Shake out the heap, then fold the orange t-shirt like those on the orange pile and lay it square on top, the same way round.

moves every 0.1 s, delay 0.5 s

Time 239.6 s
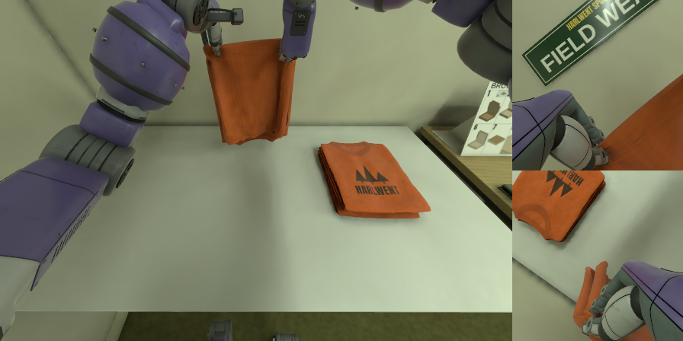C549 R524532384497544590501590456001t520534625i521552626m503547625r487548621e565505296 L475532384498585553503553415001t515465624i521449626m505449628r487452623e434551296 E500549

B500458500
B500457500
B500459500
B500459500
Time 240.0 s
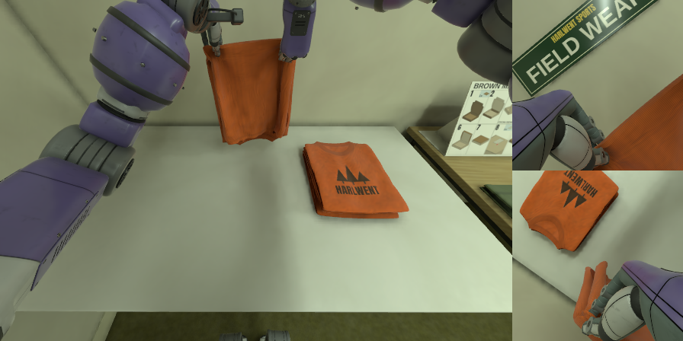C549 R524532384497544590501590456001t520534625i521552626m503547625r487548621e565505296 L475532384498585553503553415001t515465624i521449626m505449628r487452623e434551297 E500549

B500460501
B500461501
B500462500
B500462500
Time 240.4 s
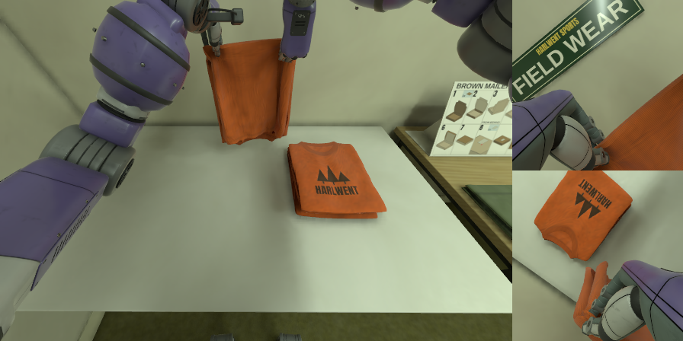C549 R524532384497544590501590456001t520534625i521552626m503547625r487548621e564505296 L475532384498585553503553415001t515465624i521449626m505449628r487452623e434551296 E500549

B500463500
B500465501
B500467501
B500468500
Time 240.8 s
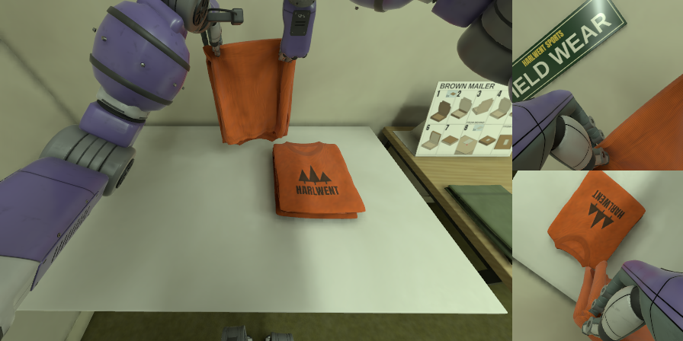C549 R524532384497544590501590456001t520534625i521552626m503547625r487548621e565505296 L475532384498585553503553415001t515465624i521449626m505449628r487452623e434551296 E500549

B500470500
B500471500
B500473501
B500475500
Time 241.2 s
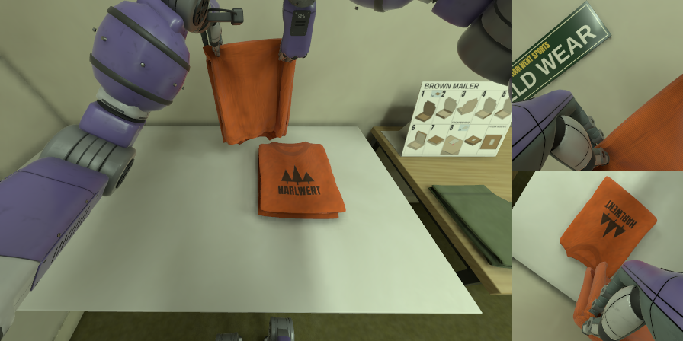C549 R524532384497544590501590456001t520534625i521552626m503547625r487548621e565505296 L475532384498585553503553415001t515465624i521449626m505449628r487452623e434551296 E500549

B500477500
B500479500
B500480500
B500483500
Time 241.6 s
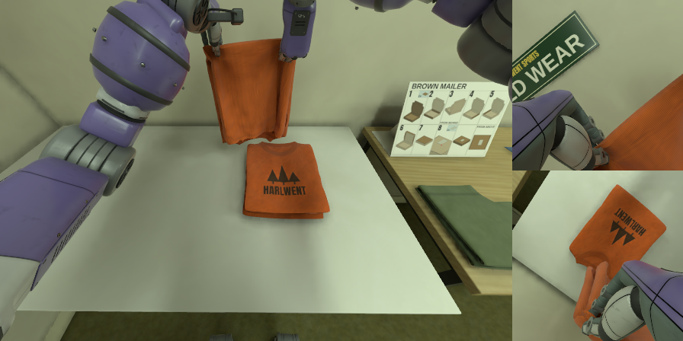C549 R524532384497544590501590456001t520534625i521552626m503547625r487548621e565505296 L475532384498585553503553415001t515465624i521449626m505449628r487452623e434551296 E500549

B500485500
B500488501
B500490500
B500492500
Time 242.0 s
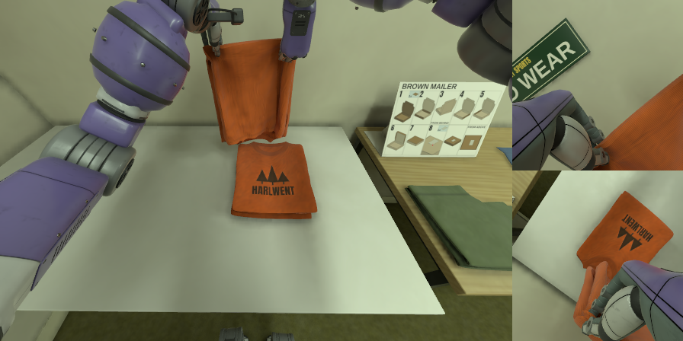C549 R524532384497544590501590456001t520534625i521552626m503547625r487548621e565505296 L475532384498585553503553415001t515465624i521449626m505449628r487452623e434551296 E500549

B500495500
B500497500
hold
hold
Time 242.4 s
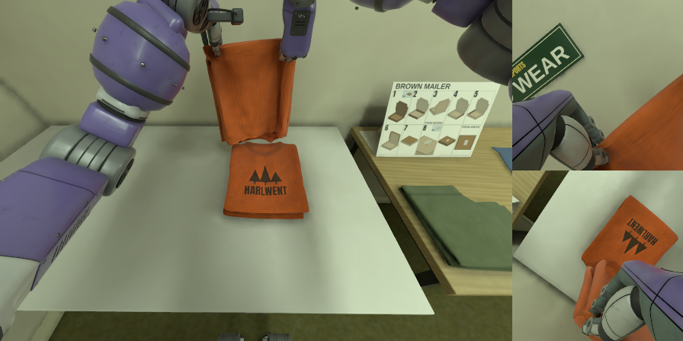C549 R524532384497544590501590456001t520534625i521552626m503547625r487548621e564505296 L474532384498585553503553415001t515465624i521449626m505449628r487452623e434551296 E500549

hold
hold
hold
hold
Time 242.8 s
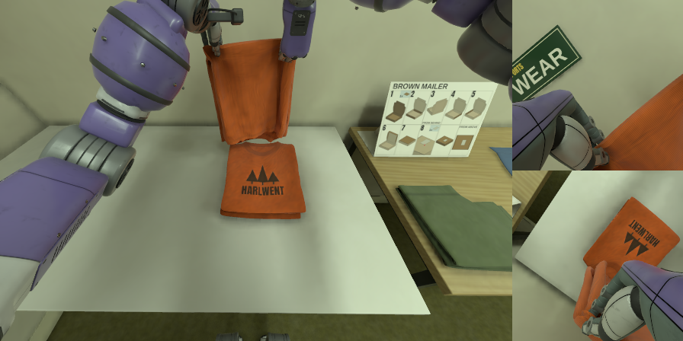C549 R524532384497544590501590456001t520534625i521552626m503547625r487548621e565505296 L475532384498585553503553415001t515465624i521449626m505449628r487452623e434551296 E500549

hold
hold
hold
hold
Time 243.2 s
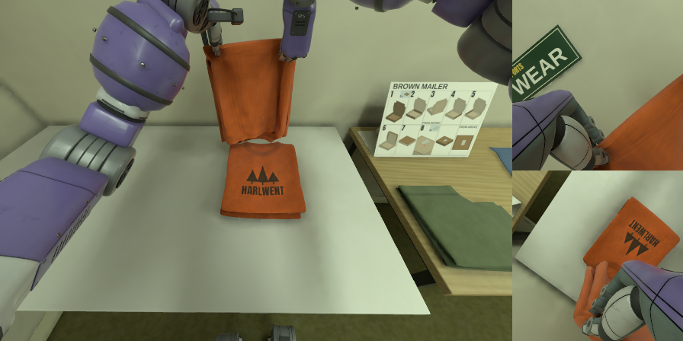C549 R524532384497544590501590456001t520534625i521552626m503547625r487548621e565505296 L475532384498585553503553415001t515465624i521449626m505449628r487452623e434551296 E500549

hold
R503500503501500500500 L502500503
R506501507502500500500 L505500507501500500500
R509502512503500500500 L509500512
R512502515504500500500 L511500516502500500500
R513502517505500500500 L512500518502501500500
R512503517505501501500 L511501517502501500500
R510505517505501501500 L510502517503500500500
R508507516505500500500 L508505516504500499500
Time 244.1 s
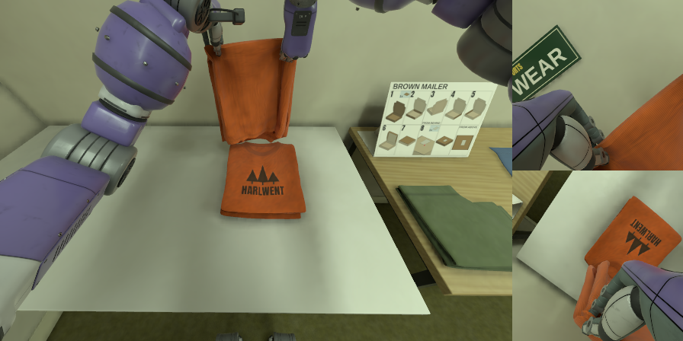C549 R526533386497542591501591458001t520534625i521552626m503547625r487548621e565506296 L476532386498584554503554416001t515465624i521449626m505449628r487452623e436550297 E500549

R507511512505500500500 L506508512
R505514507504500500500 L504512508502500500500
R503515500 L503514500
R500516493 L501516493
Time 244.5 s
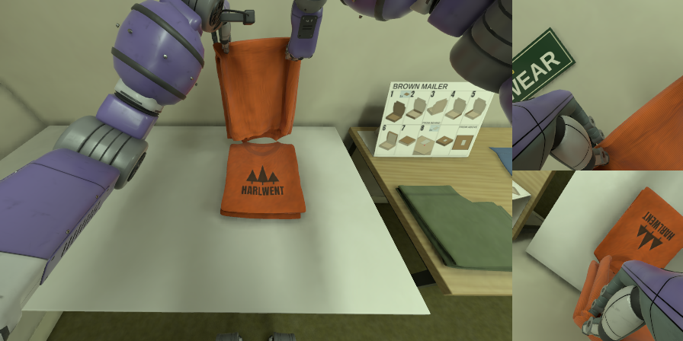C549 R531534393498537593500593463001t520534625i521552626m503547625r487548621e565508297 L481532393498583556502556417001t515465624i521449626m505449628r487451623e442548299 E500549

R500516488499500500500 L499515487501500500500
R500513485 L499514484
R501512484498500500500 L500513482501500500500
R500512483 L500513482501500500500
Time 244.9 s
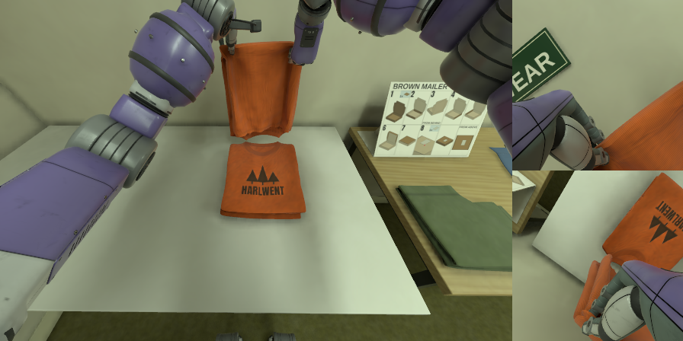C549 R533538397498531595501595469001t520534625i521552626m503547625r487548621e567512297 L483536398499581558502558419001t515465624i521449626m505449628r487451623e444550299 E500549

R500512484498500500500 L499513483e489514492
R500512484 L500513484501500500500e490512492
R500512484498500500500 L500513484e491513492
R500513485 L500513484
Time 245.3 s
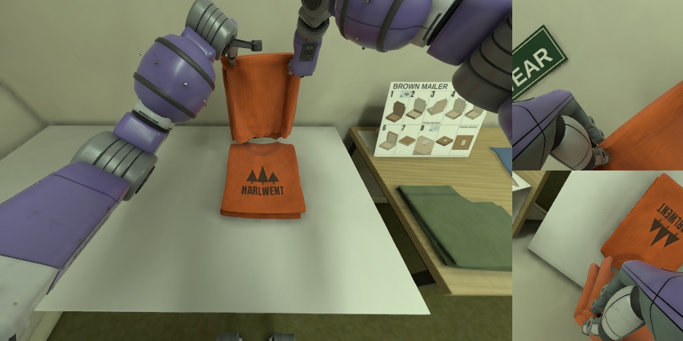C549 R533545392498532595501595468001t520534625i521552626m503547625r487548621e573513296 L483542393499581559502559419001t515465624i521449626m505449628r487451623e440558296 E500549

R500514485498500500500 L499514483501500500500
R500513485 L499513484
R500513484498500500500 L500514484501499500500
R500513484 L500514484
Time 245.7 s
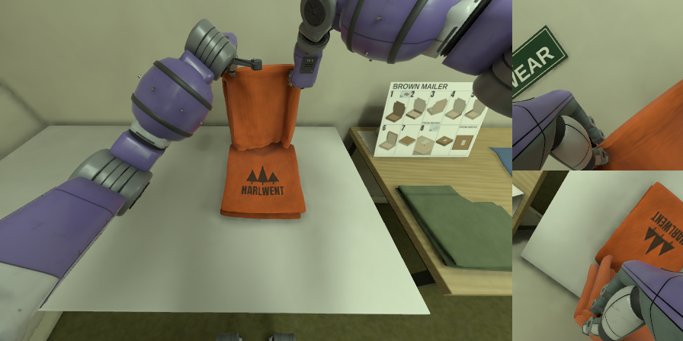C549 R533550385498534594501594466001t520534625i521552626m503547625r487548621e579515294 L483548386499580561502561420001t515465624i521449626m505449628r487451623e436564292 E500549

R500512485498500500500 L500514484501500500500
R500512485 L500513484
R500511487 L499511486501500500500
R500508491499500500500 L499508491
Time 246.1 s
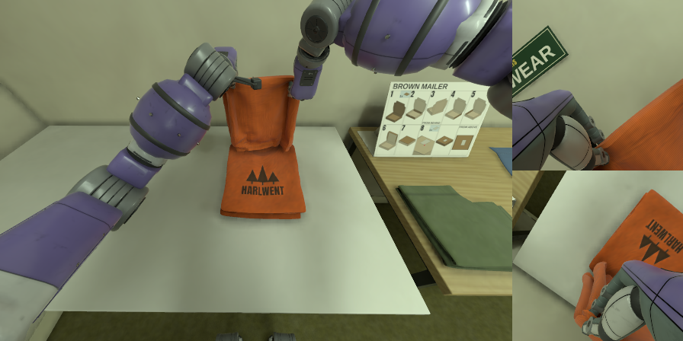C549 R533555379498536593501593464001t520534625i521552626m503547625r487548621e583516292 L483553379499579562502562421001t515465624i521449626m505449628r487451623e433570288 E500549

L500505496
R500501499
hold
hold
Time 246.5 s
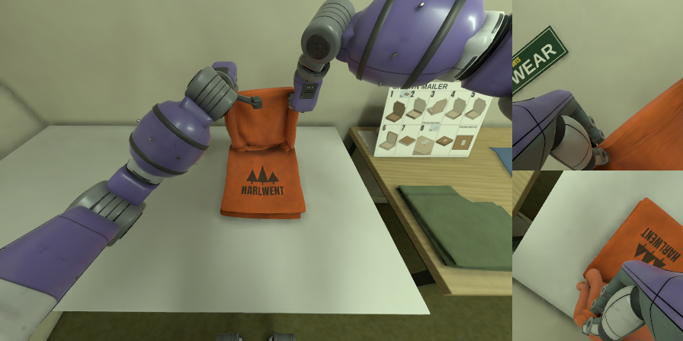C549 R533561373498538592501592462001t520534625i521552626m503547625r487548621e586518291 L483559372499578563502563422001t515465624i521449626m505449628r487451623e431575284 E500549

R500500500 L500499499
hold
hold
hold
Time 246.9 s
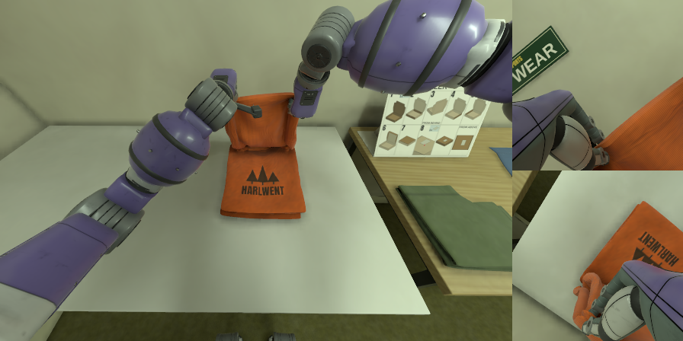C549 R533562371498539592501592461001t520534625i521552626m503547625r487548621e587518291 L483561371499578563502563422001t515465624i521449626m505449628r487451623e430576283 E500549

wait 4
R500496502 L500496502
R500491504501500500500 L500491505
R500485507 L500484508
R501482509502500500500e496490500 L500481510e502485512
R500479510 L500479510499500500500e503483512
R501478510502500500500 L499478510
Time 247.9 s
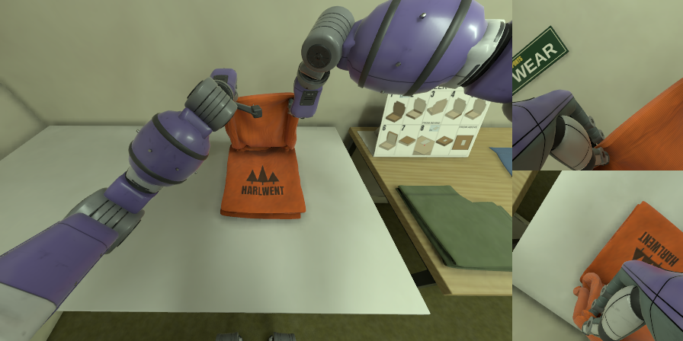C549 R533562371498539592501592461001t520534625i521552626m503547625r487548621e586518291 L483560371499578563502563422001t515465624i521449626m505449628r487451623e430576283 E500549

R500479510502500501500 L500478510
R500481510502500501500 L500480511
R500481512503500500500 L500480512500500500500
R501481513503500500500 L500480514
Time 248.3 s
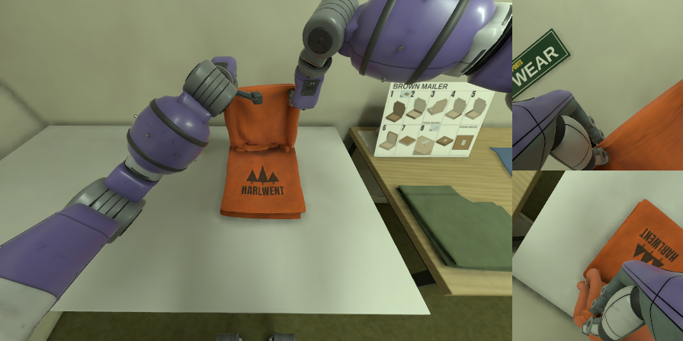C549 R533556374498537593501593463001t520534625i521552626m503547625r487548621e585516291 L483554374498578563502563422001t515465624i521449626m505449628r487451623e431572286 E500549

R501483514503500500500 L500482515
R500483516503500500500 L500483516
R500485517503500500500 L500484517
R500485517503500500500 L500484518
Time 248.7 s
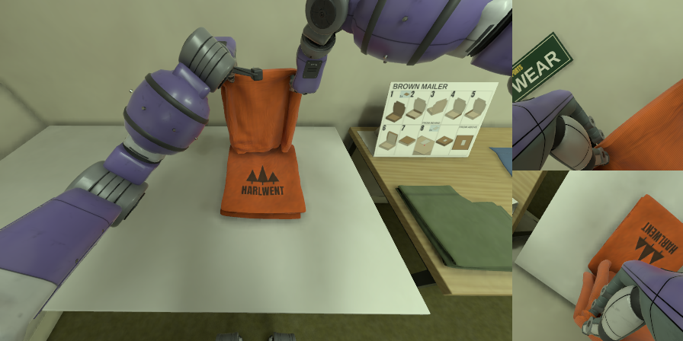C549 R533546379497535594501594465001t520534625i521552626m503547625r487548621e582512292 L483544379499579562502562421001t515465624i521449626m505449628r487451623e435564292 E500549

R501487517504500500500 L499485518
R500488518504500500500 L500487519
R500492519505501500500 L500491520
R500496521506501500500 L500495521501500500500
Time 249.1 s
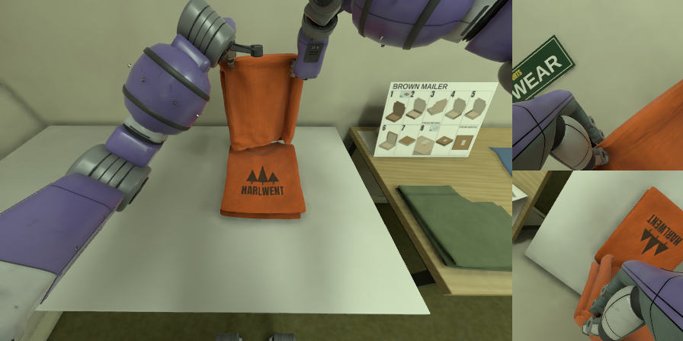C549 R533539386497531595501595469001t520534625i521552626m503547625r487548621e578510293 L483537386499579562502562421001t515465624i521449626m505449628r487451623e438558295 E500549

R501499522506500500500 L500498522502500500500
R501500523506500500500 L500500522502500500500
R500501523506500500500 L500500523502500500500
R500503522506500500500 L500502522502500500500
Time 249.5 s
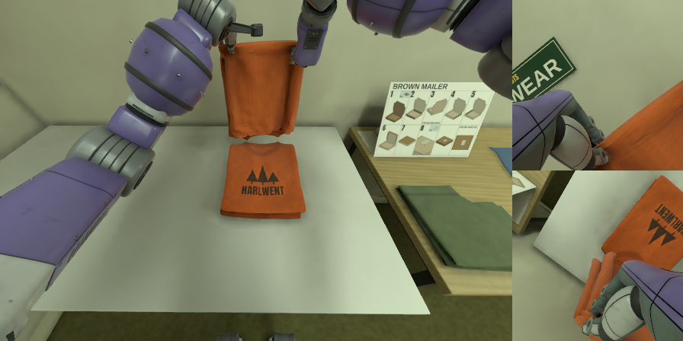C549 R533534393497526596501596474001t520534625i521552626m503547625r487548621e572510295 L483532394499579562502562421001t515465624i521449626m505449628r487451623e442551298 E500549

R501506520505500500500 L500505521
R501510518504500500500 L500510518
R500514517504500500500 L500513517501500500500
R500516516 L500517515
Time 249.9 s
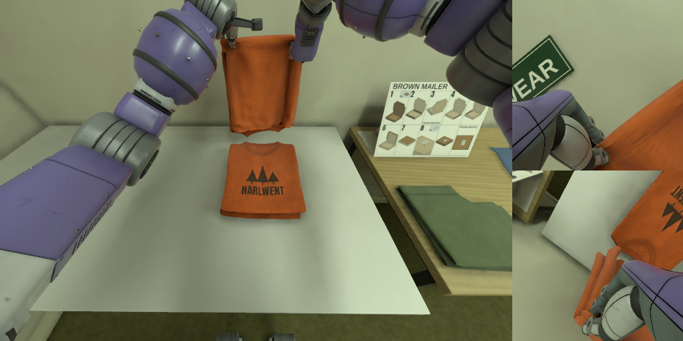C549 R533534403497519598501598481001t520533625i521552626m503547625r487548621e566512298 L483532403498578563502563422001t515465624i521449626m505449628r487451623e447546300 E500549

R500519512502500500500 L500519512
R500520509502500501500 L500520509
R500522505 L500521505
R500522502 L500522502
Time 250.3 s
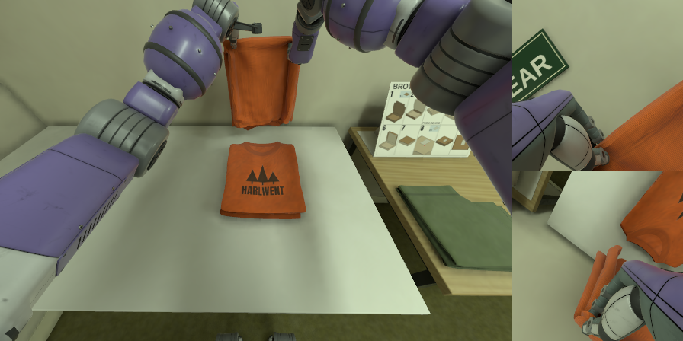C549 R534538411497513599500599487001t520533625i521551626m503547625r487548621e559516300 L483535412499577564502564423001t515465624i521449626m505449628r487451623e451543301 E500549

R500523500 L500523500e496512498
R500522499 L500522499e495511498
R500519499 L500519499
R500512500 L499513499
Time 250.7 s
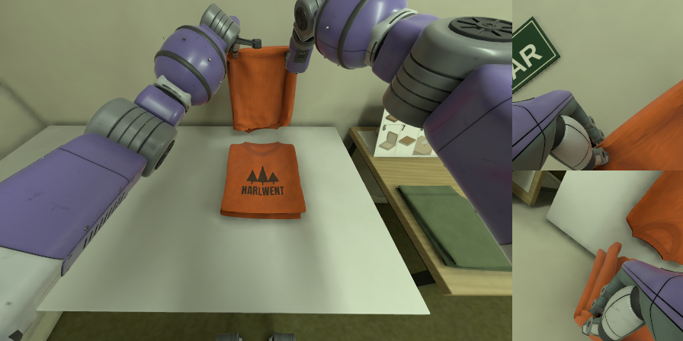C549 R534546415497510599500599490001t520533625i521551626m503547625r487548621e555522301 L483544416498577564502564423001t515465624i521449626m505449628r487451623e454544300 E500549

R501508500 L499507499
hold
L500499500
hold
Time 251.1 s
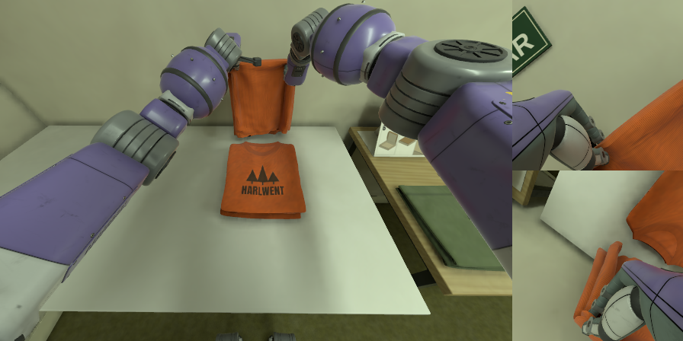C549 R533555415497510599500599490001t520533625i521551626m503547625r487548621e557526301 L484552415499577564502564423001t515465624i521449626m505449628r487451623e453548299 E500549

hold
hold
hold
L499499500
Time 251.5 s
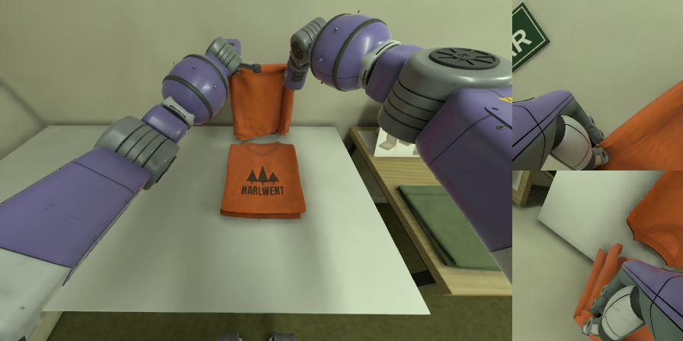C549 R534557415497510599500599490001t520533625i521551626m503547625r487548621e557527301 L483554415499577564502564423001t515465624i521449626m505449628r487451623e452550299 E500549

hold
hold
hold
hold
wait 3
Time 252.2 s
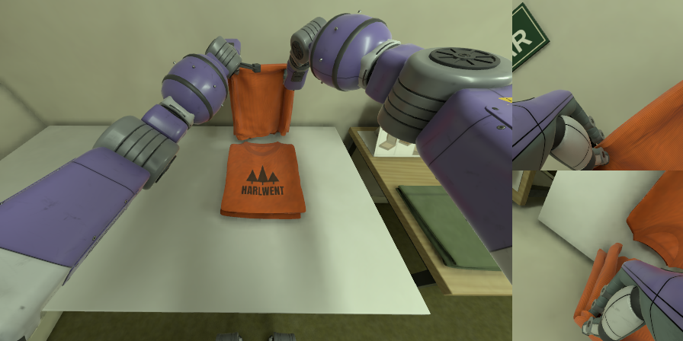C549 R534557415497510599500599490001t520533625i521551626m503547625r487548621e557527301 L483554415499577564502564423001t515465624i521449626m505449628r487451623e452549299 E500549

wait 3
R500502499 L500503498
R500506496 L500507496
R500511493499500499500 L500512494
R500513491498500499500 L501514491
R500513488498500500500 L500514488
R500511486498500500500 L499512485
R500508484497500500500 L500509483
R500506483496500500500 L500506483
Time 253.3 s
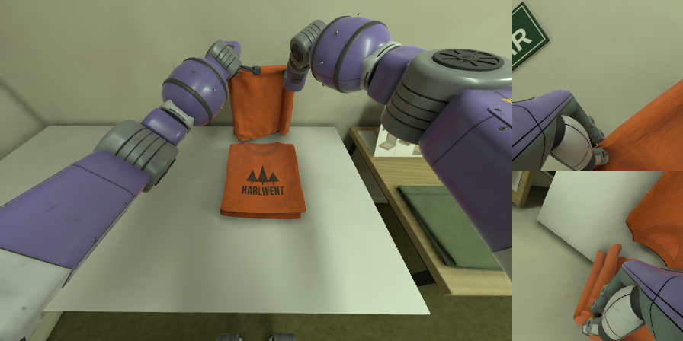C549 R534559413497511599500599489001t520533625i521551626m503547625r487548621e559527301 L483557414499577564502564423001t515465624i521449626m505449628r487451623e451552298 E500549

R500503482496500500500 L499504482
R500501482496500500500 L500503482
R500499483496500500500e512491496 L500501482
R500500482496500500500 L500501481
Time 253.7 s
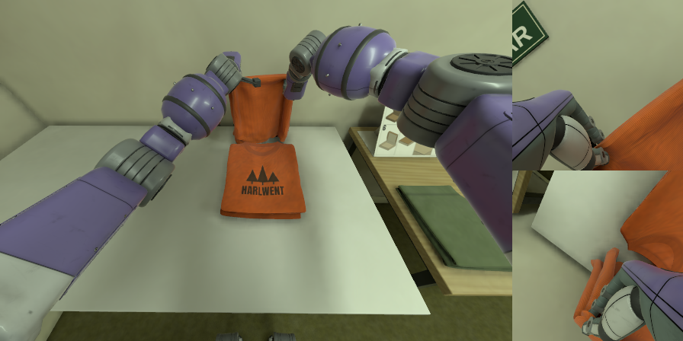C549 R533564408497514599501599486001t520533625i521551626m503547625r487548621e565528300 L483562408499577564502564423001t515465624i521449626m505449628r487451623e447560296 E500549

R500500482496500500500 L499500481
R500500481496500500500 L500501481
R500499482496500500500 L500500481
R500499482496500500500 L500501481e490508493
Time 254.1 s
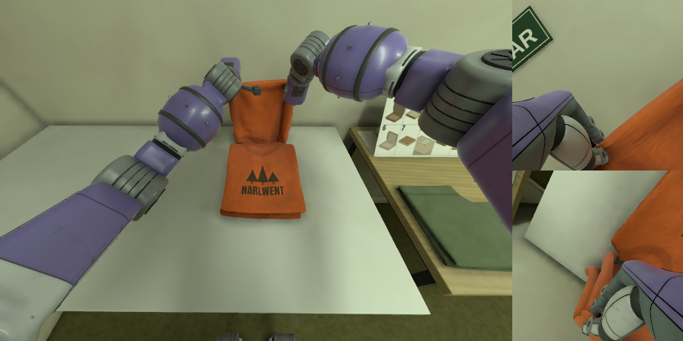C549 R533565400497520598501598480001t520533625i521552626m503547625r487548621e571525298 L483563401499577564502564423001t515465624i521449626m505449628r487451623e443566292 E500549

R500499482497500500500 L499501481e490507493
R500500482497500500500 L499500481e491507493
R500500482497500500500 L500500481e493508493
R500500481497500500500 L500500481e493508493
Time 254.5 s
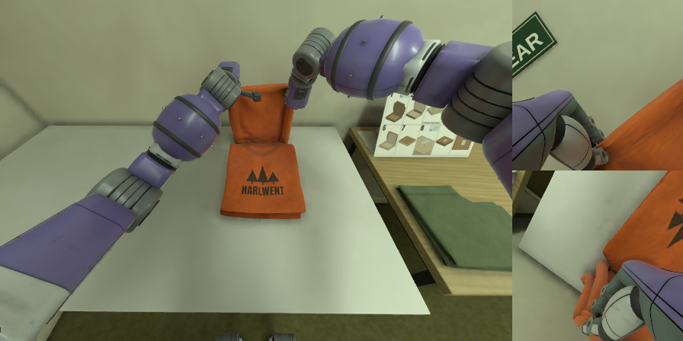C549 R533566393497525597501597475001t520534625i521552626m503547625r487548621e575524297 L483564394499577564502564423001t515465624i521449626m505449628r487451623e440570290 E500549

R500500481498500500500 L500501481e493508493
R500500482498500500500 L500500481
R500500482497500500500 L500501481
R500499482497500500500 L499500481
